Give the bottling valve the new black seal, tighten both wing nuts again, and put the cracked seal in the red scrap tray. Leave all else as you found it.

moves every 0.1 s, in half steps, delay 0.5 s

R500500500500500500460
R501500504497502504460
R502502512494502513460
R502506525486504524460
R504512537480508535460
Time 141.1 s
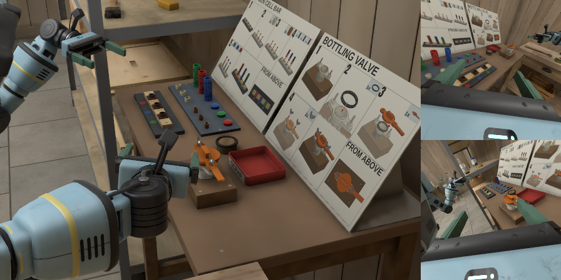C529 R474631475503515599599513495110e410613377 L425639615579515441441499420110e334680614

R507512544476512541470
R507512546473516544500
R507512546473518544500
R507512546473520544500
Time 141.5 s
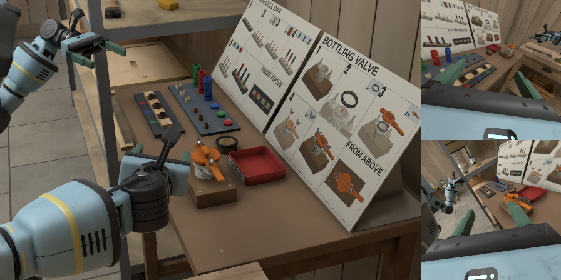C529 R474631477503519598598519494067e410614377 L425639615579515441441499420110e334680614

R507512548473524546500
R507512550470528548500
R507514550468530548500
R508514554466536547500
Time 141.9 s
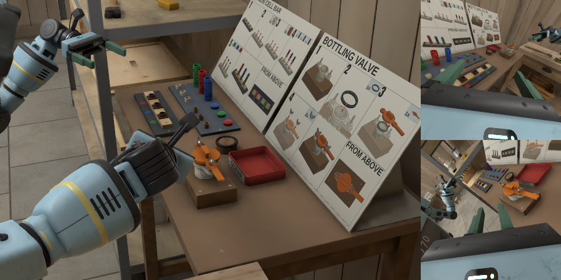C529 R475634486503537593587545479030e417621381 L425639615579515441441499420110e334680614

R509514558464544547500
R511514560462550547500
R510514564459556546500e578474597
R510514566457562544500e576462613
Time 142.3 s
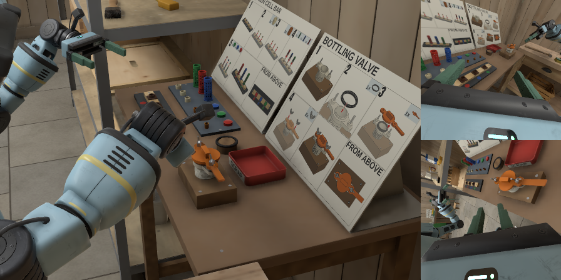C529 R477637497502557582561564453030e430625390 L425639615579515441441499420110e334680614

R511512571455568540500
R511514571454574535500
R511512571453578527500
R510510568455576519500
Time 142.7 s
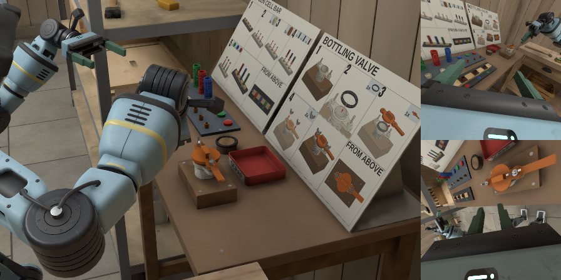C529 R479640510502578563516561423030e447624406 L425639615579515441441499420110e334680614

R509506560462568512500
R507506548469556507500
R503504531479538503500e496466564
R503502519488522500500e496464538
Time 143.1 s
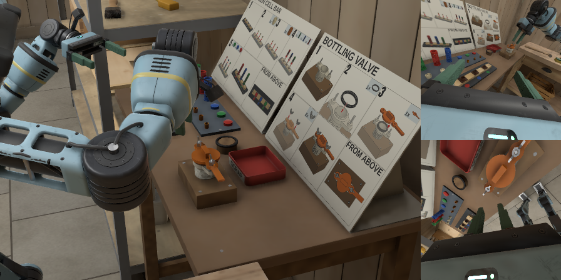C529 R481643524501593536465534413030e461616433 L426639615579515441441499420110e334680614

hold
R500502502498502500500
hold
hold
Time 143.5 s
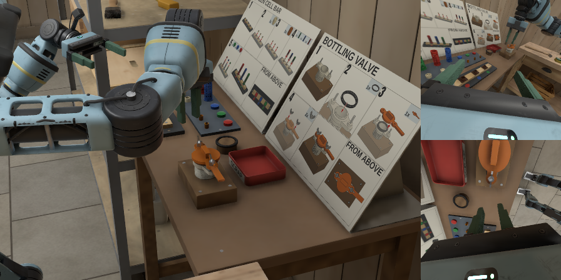C529 R483645538500600504421502439030e464608461 L425639615579515441441499420110e334680614

hold
B500495502
B501488505
B502481508
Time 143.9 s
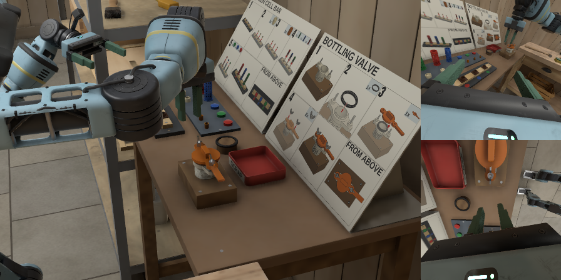C529 R483645539500600499417500444030e464603466 L425639615579515441441499420110e334680614

B503474511
B503470513
B503468513
B503469513
B503472512
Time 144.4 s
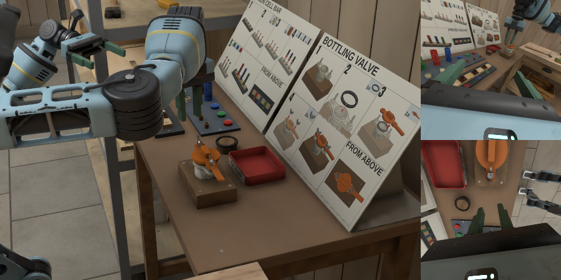C529 R483645539500600499418500443030e465603465 L425639614580515442441499419110e334680611

B502476511
B501482508
B501489505
hold
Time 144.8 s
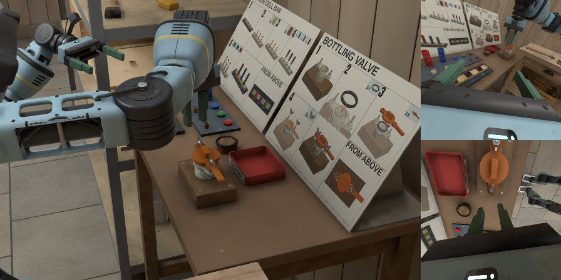C529 R487645531500600500420500440030e471603457 L426639604582515445444499417110e335680599

hold
hold
hold
hold
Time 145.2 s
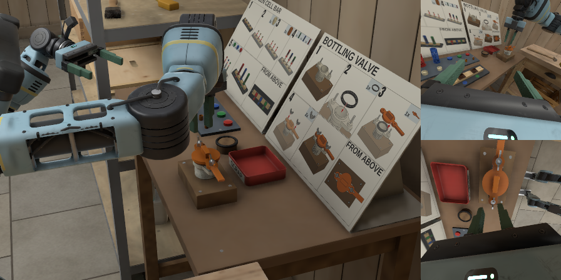C529 R490645525500600500422500438030e476603451 L427639596584515447447499415110e335680588

hold
hold
R496512499500500500496
R493522496
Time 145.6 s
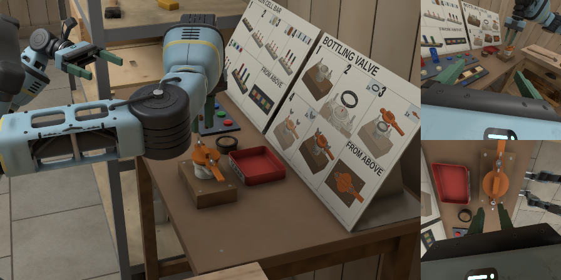C529 R490645525500600500422500438030e477603450 L427639596584515448447499415110e335680587

R495532495
R497536497
R496534499
R498524500
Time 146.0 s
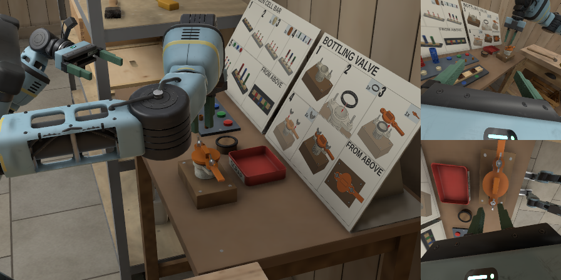C529 R490645525500600500422500438030e477603450 L427639596584515447447499415110e335680587

R500512500
hold
hold
R500500500500498500474
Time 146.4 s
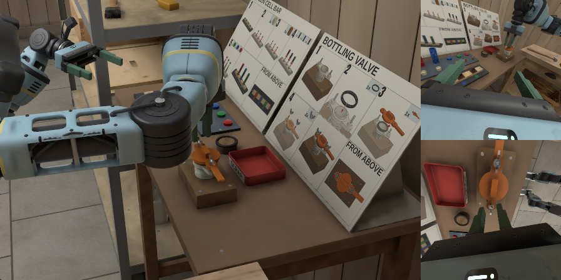C529 R489652524500600500422500438026e477607449 L427639596584515447447499415110e335680587

hold
hold
hold
hold
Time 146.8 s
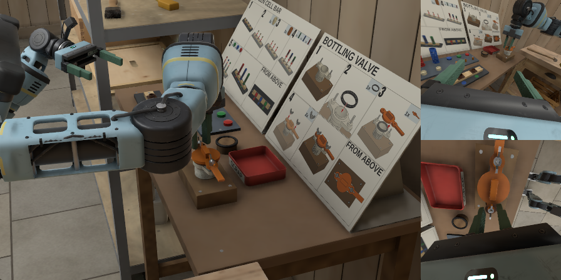C529 R489655524500600500422500438026e477609449 L427639596584515447447499415110e336680587

hold
R500500500500476500500
R500500500500450500500
R500500500500424502500
R500500500500406502500
R500500500500398502500
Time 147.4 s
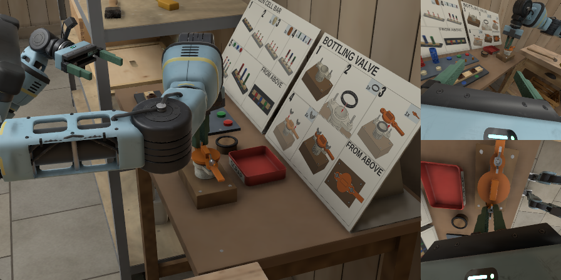C529 R489655524500600500422500437012e477609449 L427639596584515447447499415110e335680587

R500500500500398502500
R500500500500414502500
R500500500500436502500
R500500500500466500500
